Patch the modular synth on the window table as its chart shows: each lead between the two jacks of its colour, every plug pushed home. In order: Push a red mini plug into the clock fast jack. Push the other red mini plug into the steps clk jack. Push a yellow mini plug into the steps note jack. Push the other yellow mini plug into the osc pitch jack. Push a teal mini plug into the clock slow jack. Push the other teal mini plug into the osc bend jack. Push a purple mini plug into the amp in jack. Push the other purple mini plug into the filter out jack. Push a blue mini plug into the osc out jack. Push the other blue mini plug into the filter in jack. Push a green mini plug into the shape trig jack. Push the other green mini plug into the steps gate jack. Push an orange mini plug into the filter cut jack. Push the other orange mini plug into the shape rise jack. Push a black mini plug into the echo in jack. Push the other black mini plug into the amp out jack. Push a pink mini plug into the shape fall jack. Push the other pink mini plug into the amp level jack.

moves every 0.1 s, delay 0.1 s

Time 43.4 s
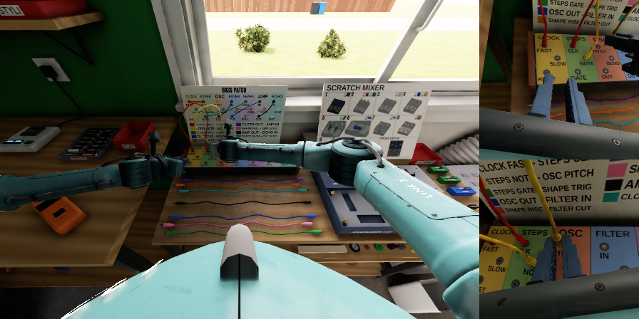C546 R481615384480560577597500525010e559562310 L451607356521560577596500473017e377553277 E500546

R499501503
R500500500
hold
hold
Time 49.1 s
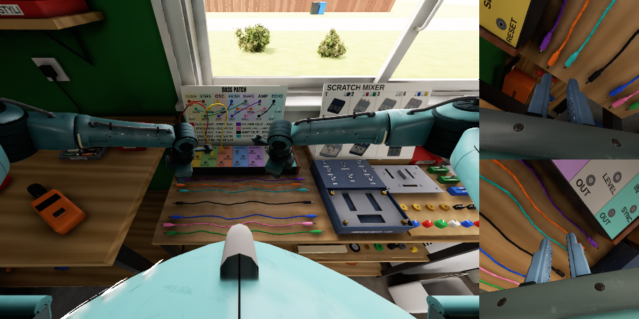C546 R536617346518596520545474586021e590538306 L446619344466594510526520405021e404538305 E500546

R535505495489490486500 L497511496490510513500
R535505494490490486500 L497517497490510513500
R535505494490490486500 L497522498490509513500
R532507495490490486500 L498522499492508511500
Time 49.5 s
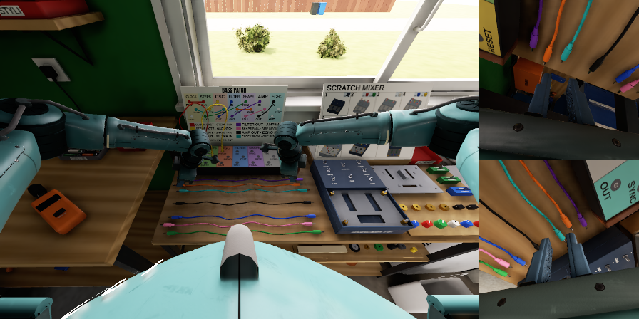C546 R551619344534594509527481594021e592538305 L445624342450587503510508401021e414541309 E500546

R526511497490490487500 L499517500495506507500
R517517497490490487500 L499510500497503504500
R510522498491490487500
R504522499492492489500
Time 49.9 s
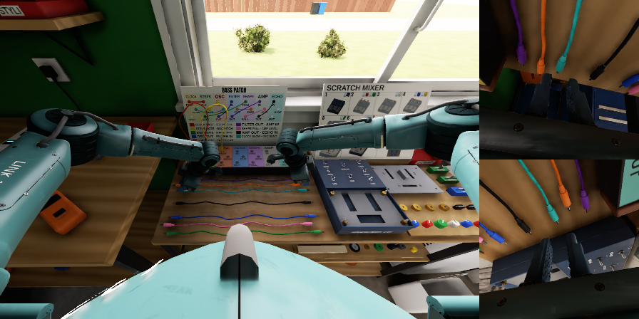C546 R562624342550586502510492599021e590540306 L444631342440580500500500400021e421547311 E500546

R502516500495494493500e483509506
R501510500497497496500
R500504500
hold
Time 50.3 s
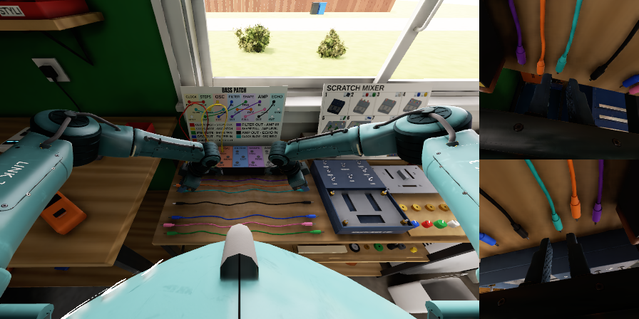C546 R563631342560580500501500600021e582545309 L444631342440580500500500400021e422547311 E500546

hold
R499504501500499500496 L500504501500501500496
R499509501 L500509502
R499512501 L500512501500501500500
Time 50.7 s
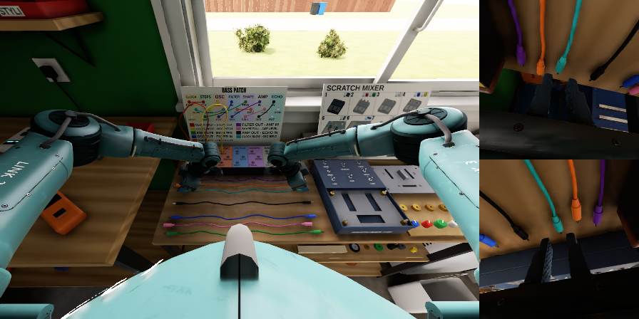C546 R563632342560580500500500600018e582545309 L444632342440580500500500400017e422547311 E500546

R500511501 L500511501
R500511500 L500511500
R500510500 L500511500
R500506500
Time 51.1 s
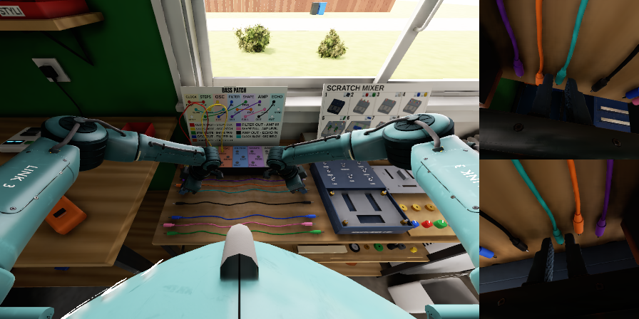C546 R563637342560580500500500600017e580549309 L444637343440580501499500400017e423550311 E500546

R500503500
hold
R500503500500500500483 L500503500500500500482
hold
hold
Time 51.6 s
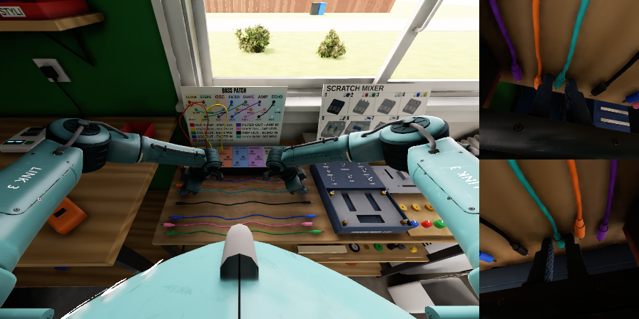C546 R563638343561580500500500600017e580549309 L444638343440580501499500400018e424551312 E500546

hold
hold
hold
R500499501 L500499501
R499494501501500501500 L500494501
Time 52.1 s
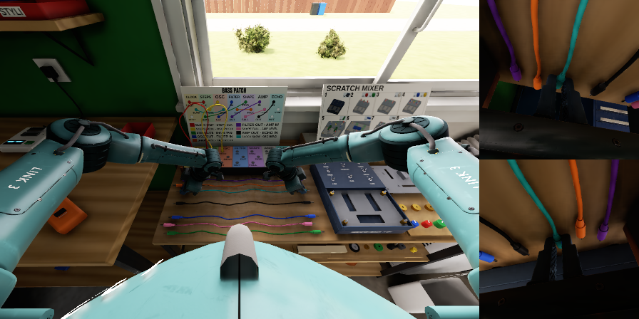C546 R562638343561579500500500600009e580550309 L445638343439580500499500400009e424551312 E500546

R498483501502502503500 L501483501502498497500e493485501
R498473500504504505500 L503473501504496495500
R497467500506507509500e522476494 L504468501506494491500
R496467500508509512500e526474491 L504468500508491489500
